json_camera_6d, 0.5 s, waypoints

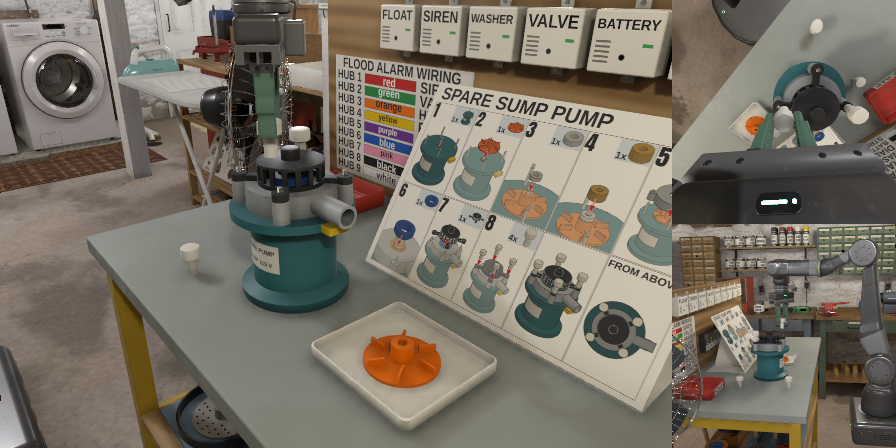R -78 -118 615, 1 91 41, 1 -41 91, 28. Base. Camera 396, -1 -91 -41
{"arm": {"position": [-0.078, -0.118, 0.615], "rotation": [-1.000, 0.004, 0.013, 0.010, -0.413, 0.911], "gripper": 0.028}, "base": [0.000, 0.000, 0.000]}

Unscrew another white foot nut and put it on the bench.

{"arm": {"position": [-0.128, -0.145, 0.684], "rotation": [-0.510, -0.350, 0.786, 0.860, -0.218, 0.461], "gripper": 0.000}, "base": [0.000, 0.000, 0.000]}
